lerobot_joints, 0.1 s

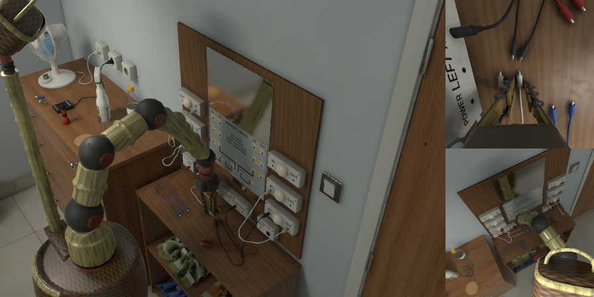R joints -8 23 46 79 -6 33 108, 592 66 21, -1 -6 -100, -100 9 0, 22. Torso joints 232. Base. Camera -299 -1181 1513, 49 63 -60, 79 -62 0
{"j1.pos": -8.2, "j2.pos": 23.0, "j3.pos": 46.2, "j4.pos": 78.8, "j5.pos": -6.0, "j6.pos": 32.8, "j7.pos": 108.2, "grip.pos": 16, "t1.pos": 232.4, "forward.pos": 0.0, "left.pos": 0.0, "turn_left.pos": 0.0}

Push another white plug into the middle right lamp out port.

{"j1.pos": -8.2, "j2.pos": 23.3, "j3.pos": 46.2, "j4.pos": 78.6, "j5.pos": -6.0, "j6.pos": 32.8, "j7.pos": 108.2, "grip.pos": 0, "t1.pos": 232.3, "forward.pos": 0.2, "left.pos": 0.0, "turn_left.pos": 0.0}
